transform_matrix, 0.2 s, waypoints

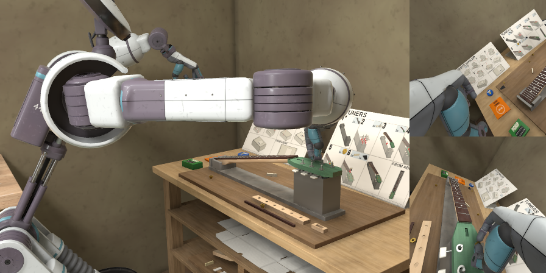R 761 -157 169, 0 -1 -100, 38 92 -1, 0, tips 24 42 133, 27 71 136, 9 55 93. L 562 517 351, 0 0 -100, -100 0 0, 42, tips 22 -16 147, 21 -101 148, 9 -55 93. Base. Camera -19 -1274 566, 33 92 -23, 94 -35 -4
right matrix: -0.924 0.382 0.001 0.761 0.382 0.924 -0.006 -0.157 -0.003 -0.005 -1.000 0.169; gripper: 0.000; thumb: 0.024 0.042 0.133; index: 0.027 0.071 0.136; middle: 0.009 0.055 0.093
left matrix: 0.001 -1.000 0.005 0.562 -1.000 -0.001 -0.002 0.517 0.002 -0.005 -1.000 0.351; gripper: 0.042; thumb: 0.022 -0.016 0.147; index: 0.021 -0.101 0.148; middle: 0.009 -0.055 0.093
base: 0.000 0.000 0.000

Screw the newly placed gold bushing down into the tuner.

right matrix: -0.848 0.530 -0.008 0.761 0.530 0.848 -0.003 -0.157 0.005 -0.007 -1.000 0.169; gripper: 0.001; thumb: 0.024 0.047 0.131; index: 0.027 0.069 0.135; middle: 0.009 0.055 0.089
left matrix: -0.003 -1.000 0.008 0.562 -1.000 0.003 -0.001 0.517 0.001 -0.008 -1.000 0.351; gripper: 0.041; thumb: 0.021 -0.017 0.146; middle: 0.009 -0.055 0.092
base: 0.000 0.000 0.001
